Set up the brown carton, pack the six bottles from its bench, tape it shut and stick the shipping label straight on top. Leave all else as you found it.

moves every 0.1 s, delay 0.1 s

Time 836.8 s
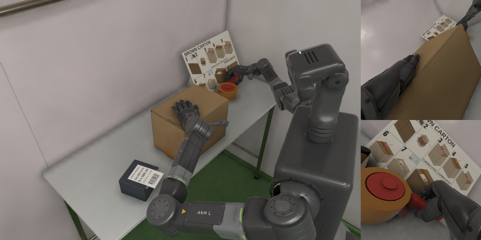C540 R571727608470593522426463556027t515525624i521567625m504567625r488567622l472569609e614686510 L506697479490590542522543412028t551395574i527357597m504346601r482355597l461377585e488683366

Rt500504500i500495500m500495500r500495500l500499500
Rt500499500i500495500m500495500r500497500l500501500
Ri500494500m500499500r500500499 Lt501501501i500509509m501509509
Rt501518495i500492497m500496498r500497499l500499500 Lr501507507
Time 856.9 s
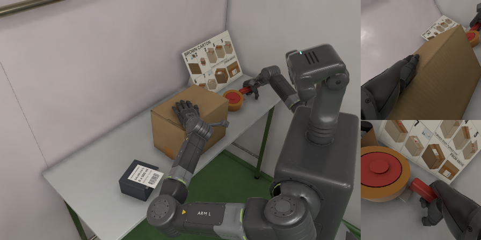C540 R589733578501600501445500583000t488524620i519533585m506533574r492530569l481530577e637704491 L506697479490590542522543412027t550394574i527357597m504347602r482355597l461377585e488684365

Rt512534494m500502494r499502494l503498491 Lt502502502
Rt514533490i500498499
Rt514532488 Lt503502502r501505505
Rt515531487
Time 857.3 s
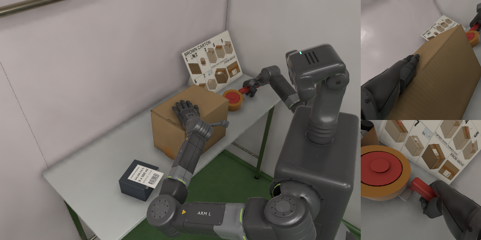C540 R589733578501600500445500583000t497547617i520535588m506536573r491531569l481530577e637704491 L506697479490590542522543412028t550394574i527357597m505347602r482355597l461377585e488684365

Rt512526489 Li499505506
Lt502502501r500505506
Lm500513512
Lt501501501i499504505
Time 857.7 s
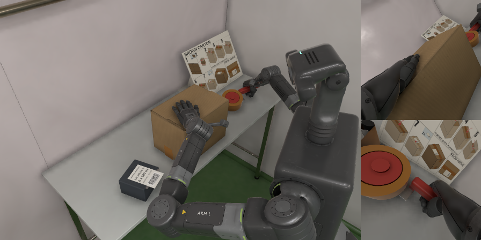C540 R589733578500600500445500583000t499548617i520535588m507537573r491531569l481531577e637704491 L506697479490590542522543412028t550395574i527357597m505347602r483355598l461377585e488684365

Li499505505r500505505
R499498500 Lt500500501i499506506
R499494500
R499488500 Li500504504
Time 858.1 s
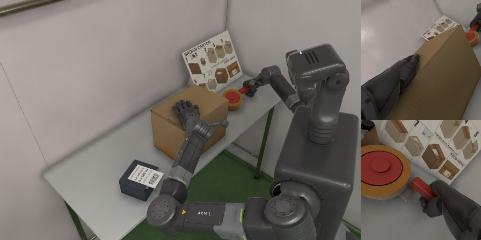C540 R589733578501600500445500583000t499549617i520535588m507537573r491531569l481531577e637704491 L507697479490590542522543412028t550394574i526357597m504347602r482355598l461377585e488684365

R499478500 Lm501512512
R499470500
R497463502500499501500 Lt501501502r501504505
R496459505501496501500
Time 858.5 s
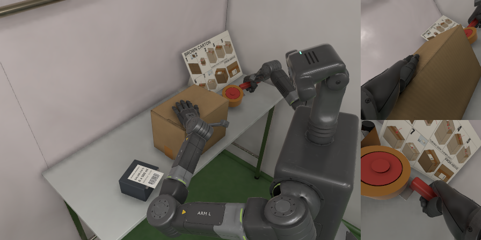C540 R589722578501600501444500583000t499549617i520536589m507537573r491531569l480531577e637701495 L507697479490590542522543412028t550394574i526356597m504346602r482355597l461377585e488684365

R492454512504491500500 Lt503503502
R488451519506486500500 Lt501502501
R484448524509482500500 Lt503503501i500505505r500504504
R483445526511479500500 Lt504502502
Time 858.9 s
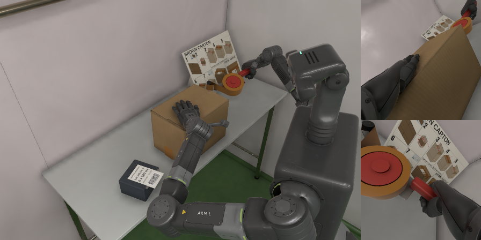C540 R585703586502599511430494571000t500549617i520536589m507537573r491531569l480531577e636689504 L506697479490590542522543412029t550395574i527357597m505346602r483355597l461377585e488684365

R482444525513478499500
R481444524514478499500 Lt504502502r500504505
R480445520516478499500 Lt502502501
R481446515517478499500 Lt500501501i499505506
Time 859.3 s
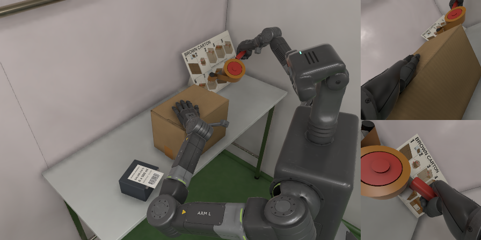C540 R577680597499595531411485543000t499549617i520536589m507537573r491531569l481531577e631672513 L506697479490590542522543412029t552395574i527357597m505346602r483355597l461377585e488684365

R480450508518479499500 Lt501501501r500505505
R480455502518479500500 Lr500506506
R480460494520479500500 Lt500501501m500513512r500505505
R480465486520480499500 Lt500500501i499505505r500504504
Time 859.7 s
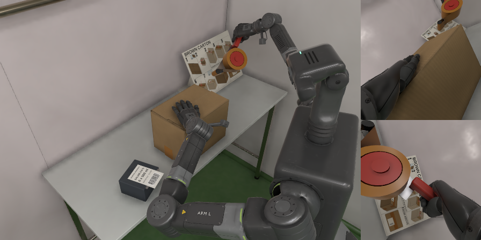C540 R569661600488583555403480509000t500549617i520536589m507537573r491531569l481531577e627665515 L506697479490590542522543413029t551395574i527357597m505347602r483355598l461377585e488684365

R480470477521482499500 Lt500500501
R481474471522483499500e504516496 Lr500504504
R481480463522483499500 Lt499501501
R481484457522484500500 Lt500501501
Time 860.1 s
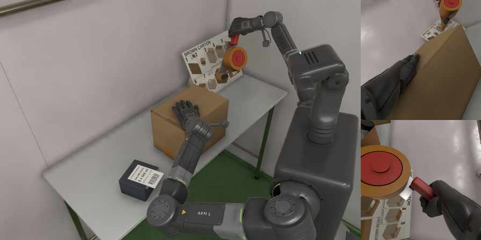C540 R561651591475564573403484481000t499549617i520536589m507537573r491531569l481531577e629668514 L507697479490590542522543412028t551394574i526356597m504347602r482355597l461377585e488684365

R482486451523485500500 Lt499501501
R483489447523487500500 Lt498500501
R484492445522488500500 Li500505505
R486494449521490500500 Lr500504505
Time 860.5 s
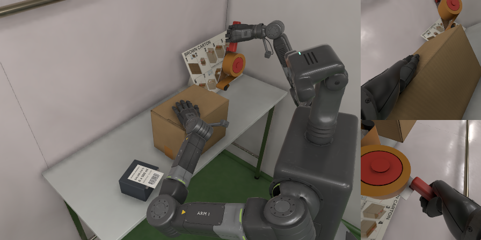C540 R553644568457532584410497456000t500549617i520536589m507537573r491531569l481531577e629686508 L506697479490590542522543412028t550394574i526357597m504347602r482355597l461377585e488684365

R489495460516492499500
R492497473510495499500 Li500505506
R495498487504497500500
Lr501504504
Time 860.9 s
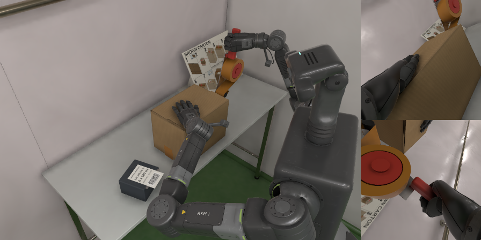C540 R549642556450517585414506449000t500549617i520536589m507537573r491531569l481531577e629692504 L507697479489590542522543412028t550394574i526356597m504347602r482355597l461377585e488684366

R499499499 Lm501513513
R499499499499500499500 Lt499500502
hold
L500515497t499501502i501505505
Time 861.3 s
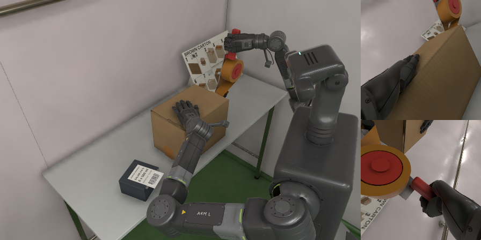C540 R549642556450517585415506448000t500549617i520536589m507537573r491531569l481531577e629692504 L507697479490590542522543412028t550394575i526356597m504346602r482355597l461377585e488684366

R498499499 L501516496t501502501
R495501497498500500500 L502517495t502502501m502513512r501504505
R492504495497500501500 L502518494t502502502
R491505493496499501500 L503518494t501501502i500506506l499500499
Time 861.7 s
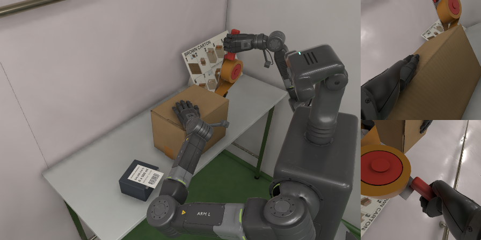C540 R548644555450518585414504448000t500549617i520536589m507537573r491531569l481531577e629693504 L507697478490590542522543413029t550395574i527356596m505346601r483354596l461377585e488684365

R491504493497499501500 Li500506507r500504505
R494501495498500501500 L502517494m501515514r500504505l499501501
L502517494i500507508
Lt502502501m501516515r501506507
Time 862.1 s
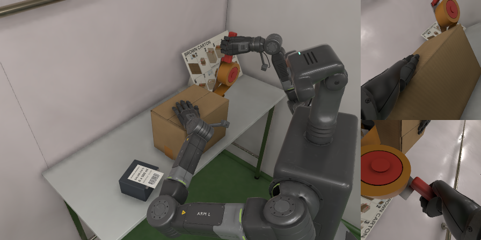C540 R545645554449520584415501448000t500549617i520536589m507537573r491531569l481531577e628694504 L507697478490590542523543412029t549394575i527355595m504345600r482353596l460376584e488684365

Lr501507507
Li501507508m501516516l500501502
Lr500505505
R501498498 Lt501501502m501517516r500508507l500501501
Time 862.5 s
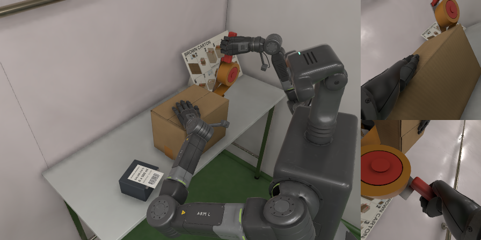C540 R545645554449520584415501448000t500549617i520536589m507537573r491531569l481531577e628694504 L507697478490590542522543412030t549395574i527355595m505345600r483354596l460376585e488684365

hold
Lt500500501l501501501
Lm501517516r500505505
hold
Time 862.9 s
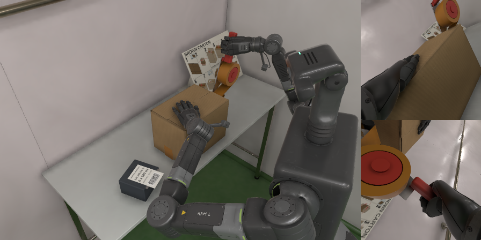C540 R546645553449520584415501448000t499549617i520536589m507537573r491531569l481531577e628694504 L507697478489590542522543413028t549394574i527356596m504346601r482355596l460378586e488684365

Li501506506l500500499
R498497497500500499500 Lm501517516r501505506
R494497493 Li500507507l500500499
R489496488501500498500e496498502 Li500508508r501506507l501500498
R484496483502500498500 Lt501501501i500508508r501507508l501500498
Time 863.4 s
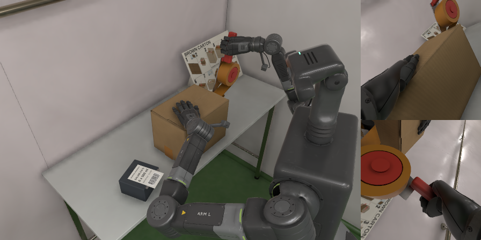C540 R544645552449520584415502448000t500549617i520536589m507537573r491531569l481531577e627693504 L507697478489590542522543413028t549394574i527356596m504346601r482355597l460378586e488684365

R483496483 Li500508508m501517515l501499497
R486497487498500501500 Lr501508508l500498496
R491497493495500504500 Li500508508m501517515l500497495
R494498497492500506500 Lm501518515l499497494
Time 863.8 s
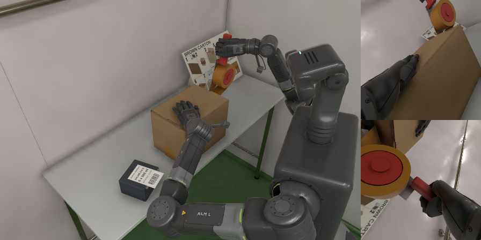C540 R538644547449519584415503448000t500549617i520535588m507537573r491531569l481531577e625692505 L507697478489590542522544413028t549394574i527357597m504346602r482355597l460377586e488684365

R496499499491500507500t500505499 Ll499497495
R496498498491500507500i500498498r500501495 Lr501508508l499499498
R497498497492500506500i500499498 Lm501518516
Rt505516496i500499498
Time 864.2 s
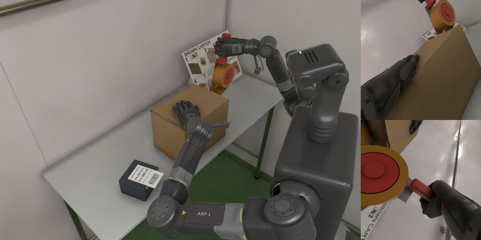C540 R537644547448521583415494448000t497543619i519532585m506535573r491531569l480532578e624694504 L507697478489590543522544413027t549394574i527357597m504347602r482356597l460377585e488684365

Rt507521493i500500497 Lr502508509l500499499
Ri500500497r500501494 Lt502501502m502518516
Lr502507508l500499498
R497497496 Lt503502502l500499498
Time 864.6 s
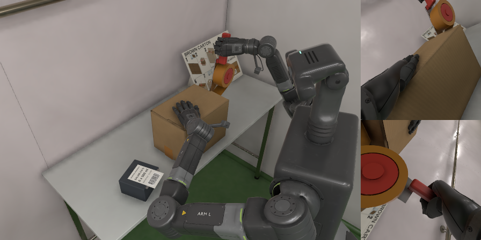C540 R537644547448520583415494448000t498545618i520533583m506535573r491532569l480532578e624694504 L507697478489590543522544413027t550394574i527357597m504347602r482355598l460376585e488684365

R497494496493500504500 Lt500502501m502517516r502506507
R497489496 Lt501502501l500501500
R498484497 Lt504503502i501507508r501507508l500500499
R498480497493501505500 Lt503502502m501517515r501508508
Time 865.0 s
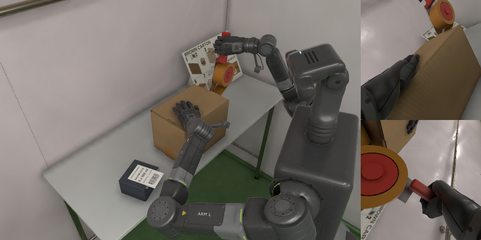C540 R537641547447521582415494447000t498545618i520533583m506535573r491532569l480532578e623691506 L507697478489590543522544413028t549395574i527357597m505347602r483355598l461378587e488685364

R497479497 Lr501507506l499499498
R497479497493501505500 Lt501501501i500506506l499499497
R497481497 Lt501500501i500507507r501506506l499499497
R498485496494501504500 Lt500500501i500506506m501516514r501506506l499499497
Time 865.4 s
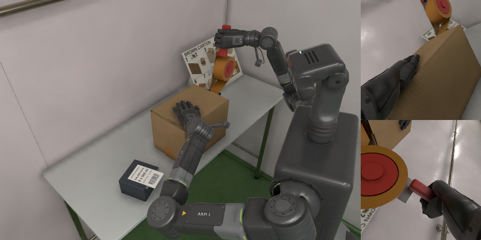C540 R537633548447521582415493447000t498545618i520533582m506535573r491532569l480532578e623684510 L507697478489590543522544413028t550395575i527357598m504347603r482356598l460378587e488685364

R500489495497501501500 Ll499499496
R501490494500501498500 Lt502502501
R501490494502501496500
R502487496503501497500e502488505 Lt502501501l500499500
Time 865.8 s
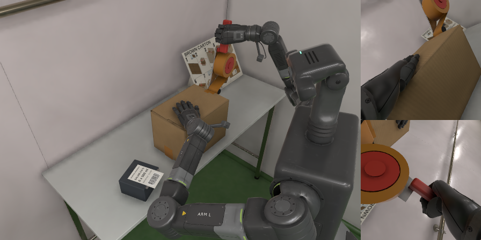C540 R537629546448520583415499447000t498547618i520534583m506536573r491532568l481532577e625678512 L507697478489590543522544413028t550395574i527356597m504347602r482355597l460377584e488684364

R502487497502501498500i500498497e500490504 Lt501501501i500507507l500499500
R502489499500501499500 Lt500500501l501500502
Ll501501502
hold
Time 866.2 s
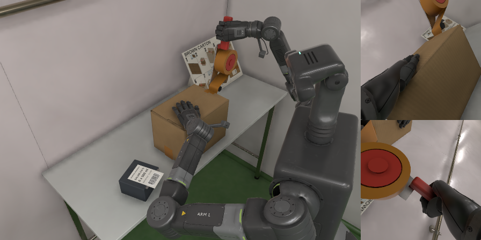C540 R538625546449519584415503448000t499547617i520535584m506536573r491532568l481532577e625675513 L507697478489590542522544413028t551394574i527356597m504347602r483355597l460376584e488684365

Lt502502502i500507507
hold
Lt503503502
R499499498 Lt502502502
R496500496501501500500 Lt503502502
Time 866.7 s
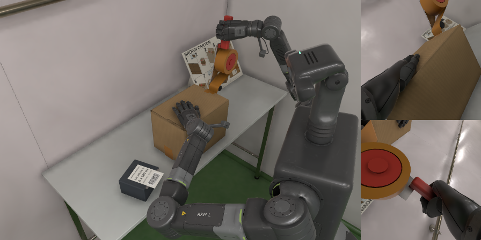C540 R538625546449519584415502448000t499547617i520535584m506536573r491532568l481532577e625675513 L507697478490590543522544413028t551395574i527357597m505347602r483355597l460377585e488684365

R493501493502502501500
R490504490503502500500 Lt502502502
R489506489503502499500
R488504488503501498500
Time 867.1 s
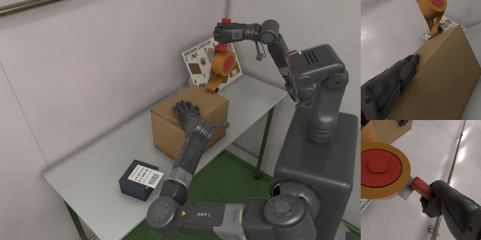C540 R535626543452515586413504451000t499547617i520535584m506536573r491532568l481531577e624676513 L507697478489590543522544413029t551395575i527357597m505347602r483355597l460377585e488684365

R486503486503500496500
R485502484504500495500 Lt501501501r501507508
R483502483504500495500 Lt501500500i499507507
R482501482504500495500 Lm500517515r500507508
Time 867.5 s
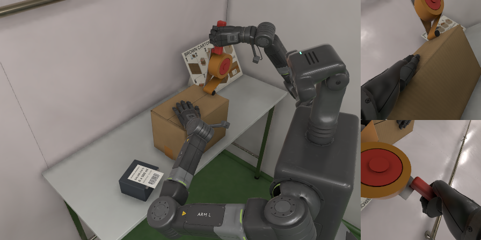C540 R530626537453514587413509451000t499547617i520535584m506536573r491532568l481531577e622672515 L507697478489590542522544413029t551395575i527356596m505346602r483355597l460377585e488684365

R481501482505500495500 Lt501500500
R481501483505499496500 L501516497i500507508r501506507
R482502483505499496500 L501513497m501517515r501505506
R484502485505500496500 L500503500r501506506
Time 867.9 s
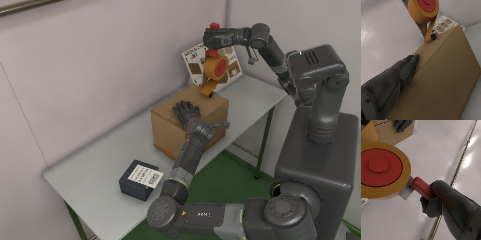C540 R523625530453512588414516452000t499547617i520535584m506536573r491532568l481531577e614669517 L507697478489590542522543413028t551395575i526356597m504347602r482355597l460377585e488684365

R485502486504500496500 L499492502t499500500r501506507
R485503487504500496500 L499485498494502498500t503501500m501516514r501505505
R485503486504500496500 L500483489496504498500t504501500m501514511r501502501
R485503484505500496500 L503487474497507499500i500497497m501512509r500497496
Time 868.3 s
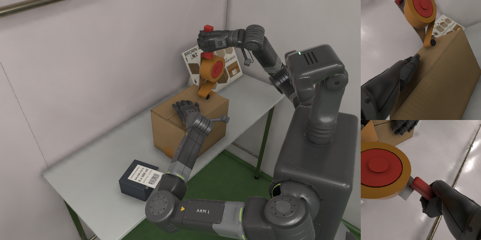C540 R518624525454510588415522453000t499547617i520535584m506536573r491532568l481531577e605667517 L507692477491592538521539410019t554396575i527363604m505360614r483363606l460377585e486679366

R483504482505500496500 L505493461498509500500i500495494m500506504r499493492e486493466
R483504481505500496500 L505497455499510500500t501500500i500495494m500500501r499493492e487495458
R483504481505500495500 L506499453500511499500t502500500i500497496m500496498e489496454
R483505482505500495500 L507499454500512499500t499500500i500498498m499491493
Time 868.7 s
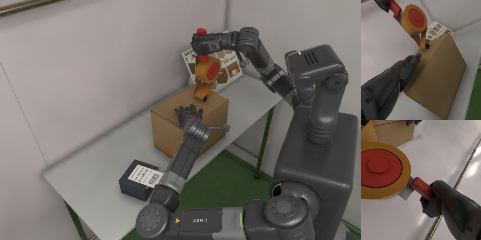C540 R512624518454508588416529454000t499547617i520534583m506536573r491532568l481531577e595665516 L509690459496592538508538408021t556396575i527358598m505363617r483359602l460377585e481677350

R483505483505500496500 L507499454499511500500t498499500m499488490
R483505483505500496500 L507498454499511500500t499500500m499490491
R483505482505500496500 L506498455500511499500m500492491
R482505481505500496500 L505498462500510499500t501500500
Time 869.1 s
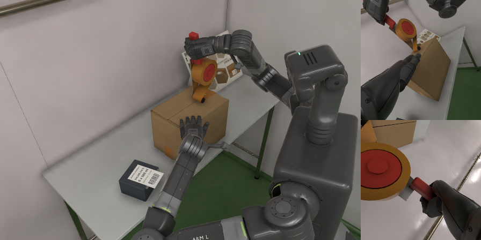C540 R505624511454505589418537456000t499547617i520534583m506536573r491532568l480531577e585663514 L512690441502593538494538408028t555396575i527357597m504350605r483359602l460377585e480675330

R480506479505500496500 L504499471500507499500
R478508478505500495500 L503499484500504500500
R477509476506500495500
R475510475506500495500 L500500500
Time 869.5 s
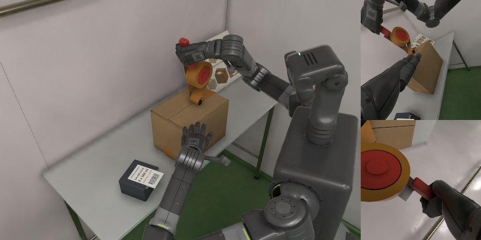C540 R497624502455501589421546459000t499547617i520534583m506536573r491532568l480531577e574660511 L513689433505592538487538408029t556396575i527357597m504347602r483359602l460377585e480673321

R474511474506500495500
R475511474505500495500
R476511474505500496500i500499496
R476510474505500496500
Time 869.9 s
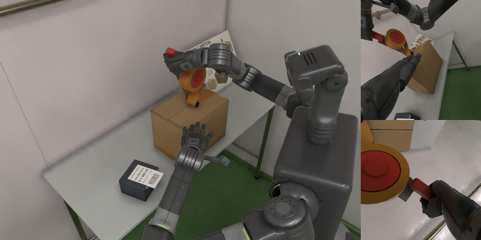C540 R487626492454496589427558464000t498546618i520533581m506536573r491532568l480532577e563656504 L513689433505593538488538408029t556396575i527357597m504347602r483359602l460377585e480673321

R476510474504500497500i500499496
R476510475504500497500
R477510475504500497500 L501499500
R477511476504500497500
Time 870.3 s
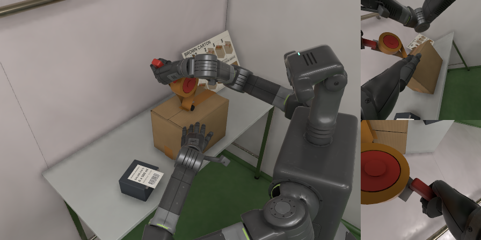C540 R478628483454493588432566470000t498546618i520534580m506536573r491532568l480532577e555654498 L513689433505593538488538408029t556396575i527357597m504347602r483359602l460377585e480673321

R478511476504499498500
R479512477503499498500
R479512476503500498500
R479513476503500497500
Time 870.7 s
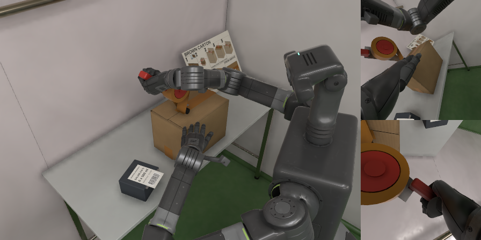C540 R468632473453489587438574475000t498546618i520534580m506536573r491532568l480532577e547651490 L513689433505593538488538408029t556396575i527357597m504347602r483359602l460377585e480673321

R480512477503500498500
R481512479503500498500
R482512480502500499500
R484512482501500499500
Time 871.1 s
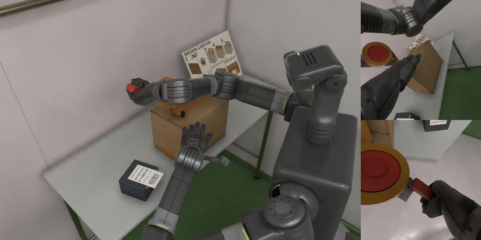C540 R459636463452485586445582483000t498546618i520534580m506536573r491532568l480532577e538649478 L513689433505593538488538408029t556396575i527357597m504347602r483359602l460377585e480673321

R485511483501499500500
R486511484501499500500
R487511485501500500500
R489509488500500501500
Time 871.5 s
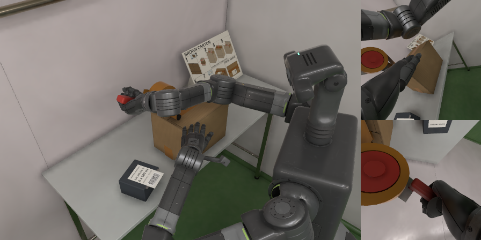C540 R453639456450482585450586488000t498546618i520533579m506536573r491532568l480532577e534648471 L513689433505593538488538408029t556396575i527357597m504347602r483359602l460377585e480673321

R492507491498500502500
R497505496497500503500e499501497
hold
R501503501
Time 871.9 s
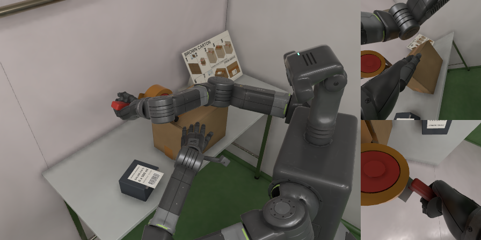C540 R450641454450482584452587490000t498546618i520533579m506536573r491532568l480532577e533647468 L513689433505592538488538408029t556396575i527357597m504347602r483359602l460377585e480673321

hold
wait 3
L502499501
hold
hold
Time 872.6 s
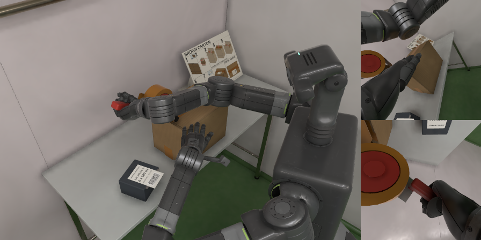C540 R450641454450482584452587490000t498546618i520533579m506536573r491532568l480532577e533647468 L513689433505592538488538408029t556396575i527357597m504347602r483359602l460377585e480673322

hold
R499504498497500504500
R496505495498500503500e499498497
R493507491498500502500e497492492
R490507489499500502500e496490488
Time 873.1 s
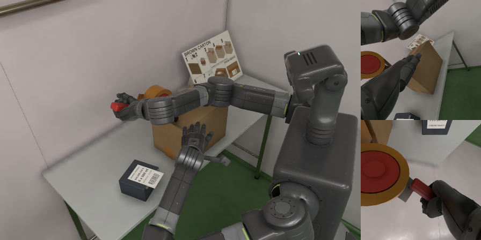C540 R449641453449481584453588492000t498546618i520533579m506536573r491532568l480532577e532645466 L513689433505593538488538408029t556396575i527357597m504347602r483359602l460377585e480673322

R489508487499500501500e496490486 L501499500
R489509487499500501500e496491485
R490510489499500501500e496492485
R493508493501500500500e497495487
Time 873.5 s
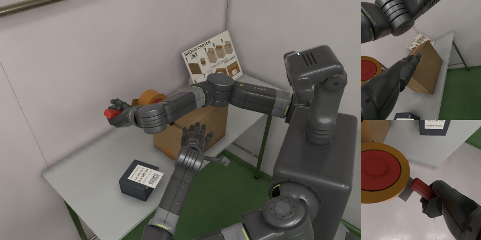C540 R444645447449480584455589494000t499547617i520535581m506536572r491532568l481531577e530641459 L513690433505593538488538408029t556396575i527357597m504347602r483359602l460377585e480673322

R499502499501500499500
R503498503501499498500i500497496
R506494509
R507491511501500498500
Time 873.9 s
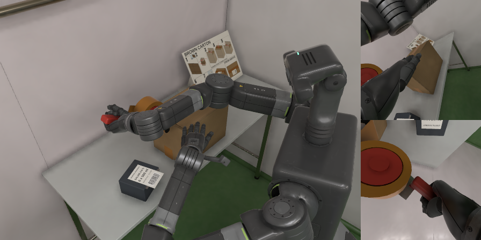C540 R443646447449479583456589495000t499547617i521535581m506536572r491532568l481531577e531640459 L513689433505592538487538408029t556396575i527357597m504347602r483359602l460377585e480673322

R508491511i499497496l503497492
R508491511501500498500e504492510
R507492510e504489508
R506494510e504489506
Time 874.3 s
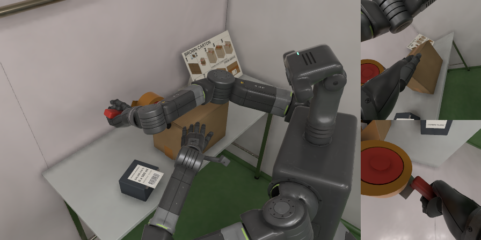C540 R445643450449479583455589494000t499548617i521536581m507537572r492532567l481531577e532637463 L513690433505592538488538408029t556396575i527357597m504347602r483359602l460377585e480673322

R505496508503500497500e502491502
hold
hold
hold
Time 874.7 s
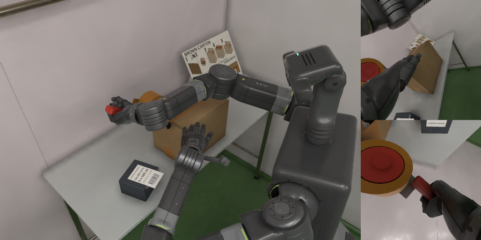C540 R445643451450480584454589494000t499548617i521536581m507537572r492531567l481531577e533635464 L513689433505592538488538408029t556396575i527357597m504347602r483359602l460377585e480673322

R503502504
R503507503
R503514501505500495500
R503517500
